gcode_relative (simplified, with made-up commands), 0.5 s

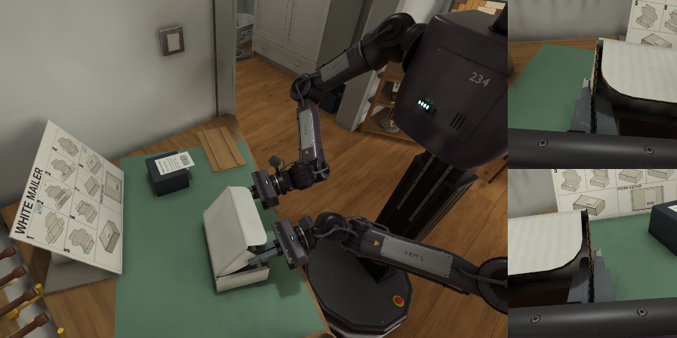R 570 -181 889, 94 -21 -28, -22 -97 -3, 3. L 602 5 889, 95 -15 -27, -14 -99 4, 3. Base. Camera 790 290 1529, -36 -61 -70, -89 46 6

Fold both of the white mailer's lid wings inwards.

T1 G91 G1 X-5.8 Y0.5 Z-18.7 A-0.2 B-3.0 C0.6 S4.1
T2 G91 G1 X-6.9 Y1.8 Z-18.5 A-0.6 B-3.0 C-0.6 S4.4
